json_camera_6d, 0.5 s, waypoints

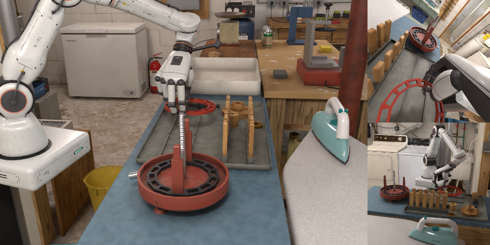R -6 -41 1256, 3 93 38, -35 36 -86, 17, tips 21 45 177, 34 83 178, 9 83 177, -14 58 81, -31 59 73. Base. Camera 538, -2 -93 -38
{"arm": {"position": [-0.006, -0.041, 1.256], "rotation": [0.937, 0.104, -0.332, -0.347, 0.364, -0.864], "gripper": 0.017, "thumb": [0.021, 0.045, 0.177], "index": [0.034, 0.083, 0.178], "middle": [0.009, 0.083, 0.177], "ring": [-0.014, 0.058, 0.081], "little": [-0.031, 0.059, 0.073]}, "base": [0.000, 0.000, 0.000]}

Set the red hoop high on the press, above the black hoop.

{"arm": {"position": [-0.016, -0.050, 1.128], "rotation": [0.935, 0.109, -0.338, -0.354, 0.367, -0.860], "gripper": 0.002, "thumb": [0.025, 0.078, 0.165], "index": [0.031, 0.069, 0.173], "middle": [0.008, 0.069, 0.170], "ring": [-0.014, 0.062, 0.079], "little": [-0.031, 0.060, 0.072]}, "base": [0.000, 0.000, 0.000]}
